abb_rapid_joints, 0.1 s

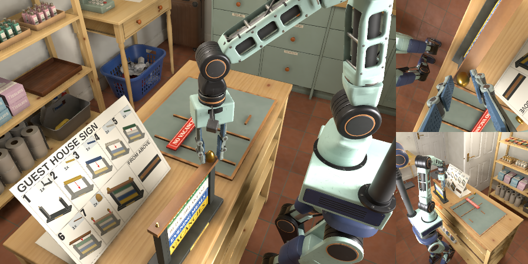R joints -20 6 15 117 -2 57 86, 346 218 219, 0 0 -100, 76 65 0, 37. Torso joints 394. Base. Camera 91 802 860, 34 -67 -66, -90 -44 -1
MoveAbsJ [-20.3,6.5,15.1,117.0,-1.9,56.8,85.6], vmax, fine, tool0;
g_MoveTo 37.5;
Set_torso [393.7];
Set_base [0.0,0.0,0.0];

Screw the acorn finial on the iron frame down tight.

MoveAbsJ [-18.5,6.5,17.0,117.1,-2.2,56.8,59.1], vmax, fine, tool0;
Set_base [0.0,-0.1,0.0];
